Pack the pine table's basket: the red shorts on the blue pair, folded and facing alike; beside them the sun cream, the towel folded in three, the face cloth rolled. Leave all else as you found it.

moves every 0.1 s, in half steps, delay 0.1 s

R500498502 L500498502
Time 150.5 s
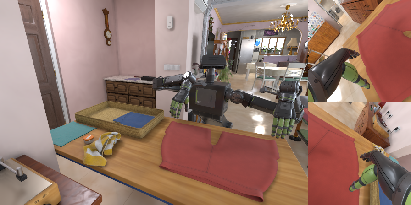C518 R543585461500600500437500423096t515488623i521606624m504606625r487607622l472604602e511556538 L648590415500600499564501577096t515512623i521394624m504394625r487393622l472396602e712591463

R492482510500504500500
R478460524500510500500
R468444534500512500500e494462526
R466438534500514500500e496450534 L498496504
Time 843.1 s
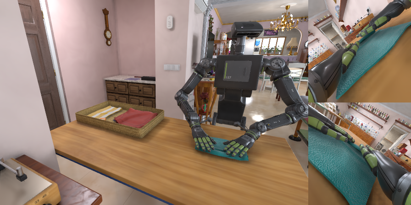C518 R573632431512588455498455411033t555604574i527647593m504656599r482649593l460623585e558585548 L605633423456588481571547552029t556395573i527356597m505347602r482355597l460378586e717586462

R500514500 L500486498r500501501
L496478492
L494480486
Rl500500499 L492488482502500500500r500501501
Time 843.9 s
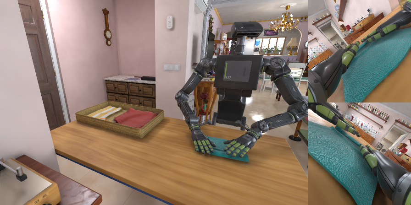C518 R572635430512588455498455411033t555604574i527647593m504656599r482649593l461622587e559585547 L603629418456588484572546553029t556395573i527356597m505347602r482357599l460378586e715582456

R502500502 L500526498
L500524500r500501501
R504498506l500501499 L502512504
R506496510 L506504510l500500499
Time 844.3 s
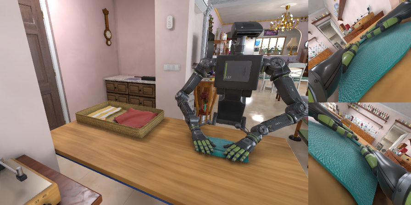C518 R572635430512588455498455411033t555604574i527647593m504656599r482649593l460623586e559586547 L603634417456588484572546553029t556395573i527356597m505347602r483358600l461378586e712584458

R508496514 L508500512
R508496514 L508498512
R508496514 L508498512l499499499
R508496512l500501499 L506498512l499499499
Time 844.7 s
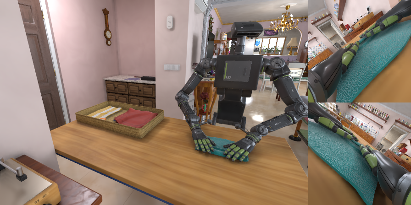C518 R574635433512588455498455411033t555604574i527647593m504656599r482649593l460624585e560587550 L604634418456588484572546553029t556395573i527356597m505347602r483359600l461379587e714585459

R506496512 L506498512
R506496514 L506496512
R508496514 L506494512l500499499
R508494514 L506496512
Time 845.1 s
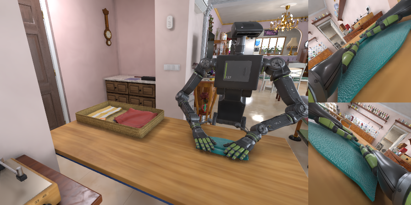C518 R575635435512588455498455411033t555604574i527647593m504656599r482649593l460624584e561588553 L605634421456588484572546553029t556395573i527356597m505347602r483359600l460378586e716585460

R508494514 L506496512
R506496512 L506496512
R504498508
Rl500500499 L502498504
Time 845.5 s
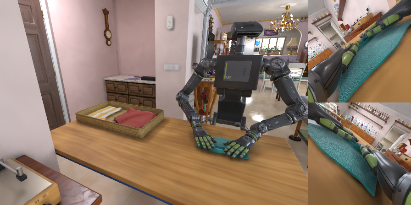C518 R577634438512588455498455411033t555604574i527647593m504656599r482649593l460624584e562589555 L606634423456588484571546553029t556395573i527356597m505347602r483359600l460377585e717586461

hold
hold
Rl500501499
R502496502l500501499
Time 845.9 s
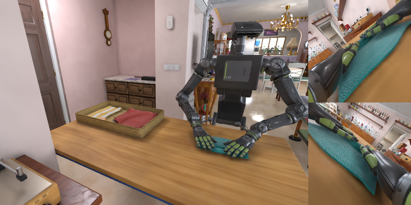C518 R577634438512588455498455411033t555604574i527647593m504656599r482649593l460623586e562589556 L606634423456588484571546553029t556395573i527356597m505347602r483359600l460377585e718586462

R502486502
R502474502
R502468500
R500470500
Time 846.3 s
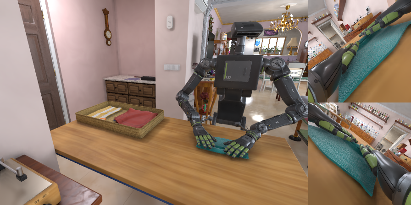C518 R577631438512588455498455411033t555604574i527647593m504656599r482649593l460624585e561588556 L606634423456588484571546553029t556395573i527356597m505347602r483359600l460377585e718586462

R500480500500502500500
hold
hold
R496478494508504496500
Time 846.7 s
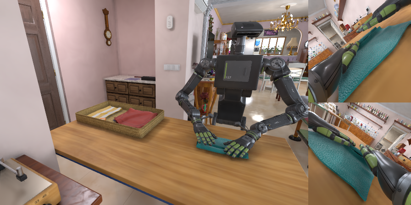C518 R577628438512588455497455411033t555604574i527647593m504656599r482649593l460624585e561588556 L606634423456588484571546553029t556395573i527356597m505347602r483359600l460377585e718586462

R492458488516510492500
R490450484518512492500
R488452484518512492500l500500499
R488450484518512492500
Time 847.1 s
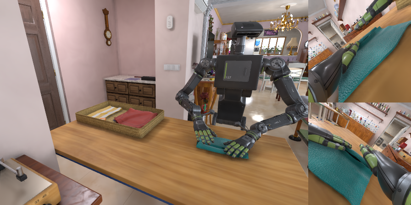C518 R575621436513592463490464407033t555604574i527647593m504656599r482649593l460624585e560587552 L606634423456588484571546553029t556395573i527356597m505347602r483359600l460377585e718586462

R488452486518512492500
R490458486520512490500l500501499
R490466486522512490500l500501499
R488470486522514492500
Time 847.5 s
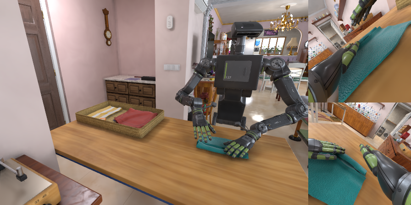C518 R572612433517595475479478405033t555604574i527647593m504656599r482649593l461622587e559585543 L606634423456588484571546553029t556395573i527356597m505347602r483359600l460377585e718586462

R488470486520514492500l499500499
R490468484520514490500
R488470486520514490500
R488470486520514490500l500501499
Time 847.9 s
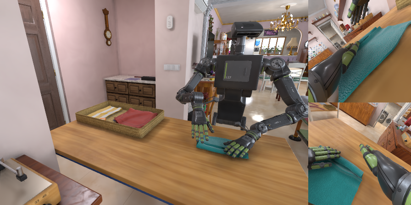C518 R570606430522597488468496405033t555604574i527647593m504656599r482649593l460621587e558580533 L606634423456588484571546553029t556395573i527356597m505347602r483359600l460377585e718586462

R488470486520512492500l500501499
R494480492512506496500
hold
Rl500501499
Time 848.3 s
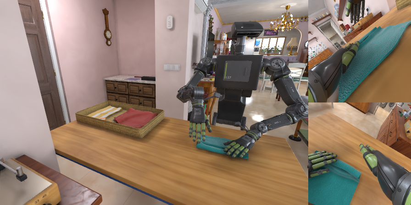C518 R568601428528596499461510409033t555604574i527647593m504656599r482649593l460622587e558575524 L606634423456588484571546553029t556395573i527356597m505347602r483359600l460377585e718586462

R502498502500500500500
hold
hold
Rt510493504i499495506m500498502
Rt523468520i497487515m500487513r501494507l501499501
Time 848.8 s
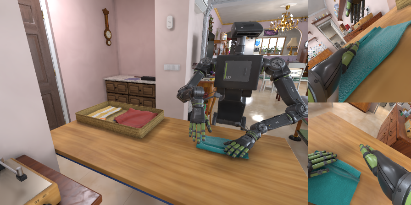C518 R568601428528596499461511409033t555604574i527647593m504656599r482649593l460622586e558575524 L606634423456588484571546553029t556395573i527356597m505347602r483359600l460377585e718586462

Rt515438538i495472525m500472521r503483517l504495506
Rt481414546i495470523m500461520r504474521l507490511
Rt442413532m500464512r504472518l509487512
Rt445441513i499484508r503477512l507491508
